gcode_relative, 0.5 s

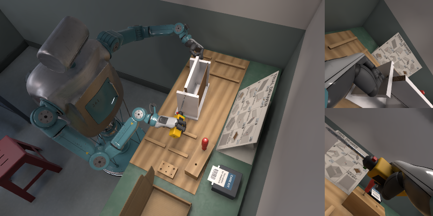R 579 36 194, 64 12 -76, 76 3 65, 0, tips 18 54 99, 24 49 111, 5 41 99. L 478 463 219, 42 -89 -15, -76 -44 48, 0, tips 21 -44 80, 17 -46 124, 6 -44 75. Base. Camera 795 -371 1172, -32 42 -85, 88 46 -11

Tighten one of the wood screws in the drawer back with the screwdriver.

G4 P0
